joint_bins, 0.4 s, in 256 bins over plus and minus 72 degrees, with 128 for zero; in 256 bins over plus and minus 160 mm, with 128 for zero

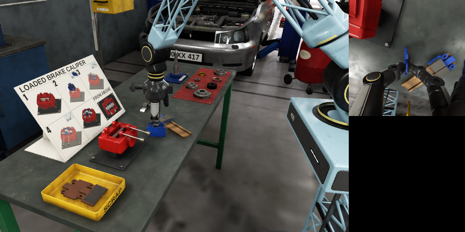R joints 7 40 -18 111 22 33 48, 637 -214 77, 0 1 -100, 5 -100 -1, 2, tips 0 -14 177, 30 124 157, 0 11 179, -30 124 157. Torso joints 572. Base. Camera 468 720 620, 9 -87 -48, -99 -11 2

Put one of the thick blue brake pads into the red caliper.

124 120 125 126 122 138 128 0 128 143 120 128 119 135 128 108 115 128 119 135 128 128 128 128
